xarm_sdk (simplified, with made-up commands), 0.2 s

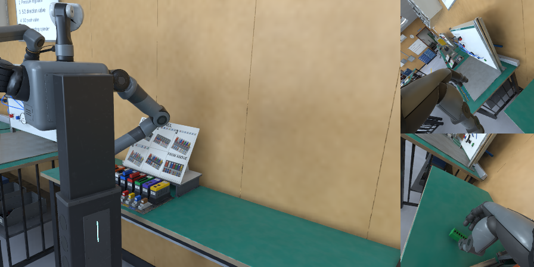R 355 -236 48, 3 0 -100, 93 -37 3, 31, tips 17 23 123, 26 71 124, 6 70 125, -13 40 66. L 606 -51 551, 0 0 -100, -100 0 0, 96, tips 17 13 122, 29 -106 123, 6 -107 125, -18 -107 121. Base. Camera -1183 474 694, 69 -68 -24, -69 -72 4
right.set_servo_cartesian([354.6, -236.4, 48.2, 178.5, -0.5, 68.4])
right.set_gripper_position(271)
right.move_thumb(17.0, 23.2, 123.1)
right.move_index(25.7, 70.5, 124.5)
right.move_middle(5.6, 70.2, 124.6)
right.move_ring(-13.1, 40.1, 66.3)
left.set_servo_cartesian([605.6, -51.4, 551.0, 180.0, 0.0, -90.0])
left.set_gripper_position(850)
left.move_thumb(16.9, 12.6, 122.0)
left.move_index(29.1, -106.0, 123.5)
left.move_middle(5.6, -106.9, 124.6)
left.move_ring(-18.0, -107.0, 121.0)
base.move(0.0, 0.0, 0.0)

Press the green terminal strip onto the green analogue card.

right.set_servo_cartesian([354.6, -235.1, 34.5, 178.5, -0.6, 68.4])
right.set_gripper_position(216)
right.move_thumb(16.9, 25.4, 123.1)
right.move_index(25.7, 66.7, 124.5)
right.move_middle(5.6, 65.3, 124.6)
right.move_ring(-13.4, 40.8, 65.6)
left.set_servo_cartesian([605.7, -51.3, 550.9, 180.0, 0.0, -90.0])
base.move(0.2, 0.0, 0.0)
